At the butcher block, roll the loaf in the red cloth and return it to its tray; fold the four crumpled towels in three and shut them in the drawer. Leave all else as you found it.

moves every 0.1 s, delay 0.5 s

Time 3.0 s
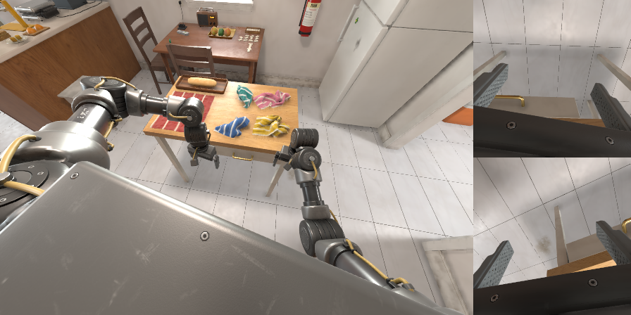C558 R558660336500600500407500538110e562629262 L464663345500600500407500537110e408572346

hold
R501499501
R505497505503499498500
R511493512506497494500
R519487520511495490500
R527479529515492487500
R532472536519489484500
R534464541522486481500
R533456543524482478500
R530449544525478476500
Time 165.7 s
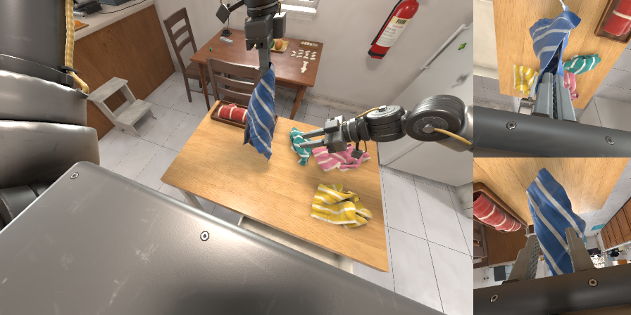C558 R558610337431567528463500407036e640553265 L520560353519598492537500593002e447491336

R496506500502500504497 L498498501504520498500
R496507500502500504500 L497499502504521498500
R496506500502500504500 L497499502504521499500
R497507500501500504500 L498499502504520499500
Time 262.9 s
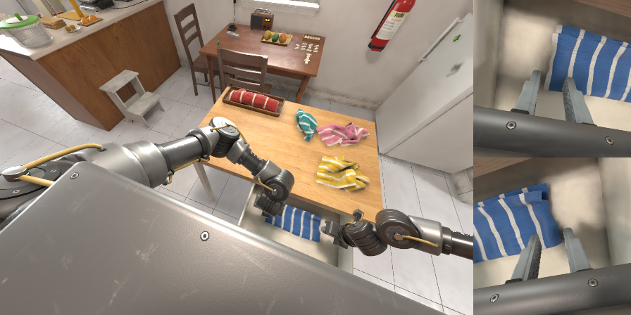C558 R596681272503598520591506459033e647580241 L535681297515598516592493461032e487595329

R498477501497507502500 L495476502496499499500e499471511
R499478504498508502500 L495476503496498500503e498472510
R500479508498509502500 L495477505496498501500
R500478512498509502503 L496477507496498501500
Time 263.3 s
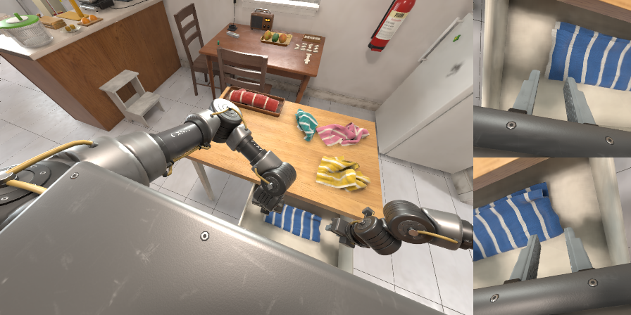C558 R595671272501599517587507452033e648573243 L533671296517598511592489462033e489584335

R499478517497509502500 L497477510497497500500
R499478521497509503500 L497478513497497500500
R500480525497509502500 L496478515496497500500
R500480527498509502500 L497478516496498501500
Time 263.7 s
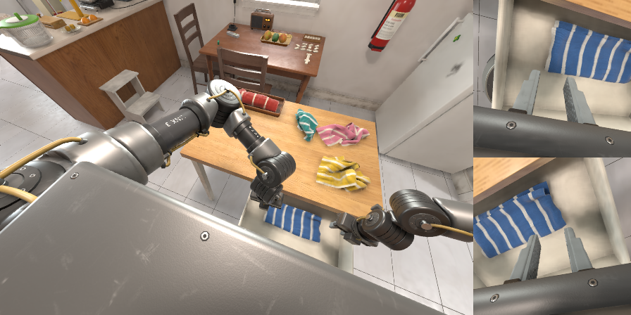C558 R595662272500599514582508443033e649567246 L532662297518598506592485464036e488572340

R500480532498509502500 L498479518496498501500
R500480536498510503500 L498479519496497501500
R501481539498509502500 L498480521497497500500
R501482541498509502500e489482522 L498480523497497500500
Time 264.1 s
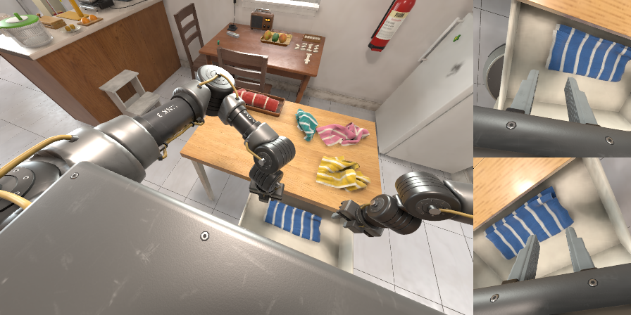C558 R595654279498599511574509433036e648559251 L530653301517598502593484468036e484565344

R501482545498509502500 L499481525497497500500
R501483547498509502500 L499482524496498501500
R501483550498509502500 L499488516
R501484552498509502500 L500495507499499500500
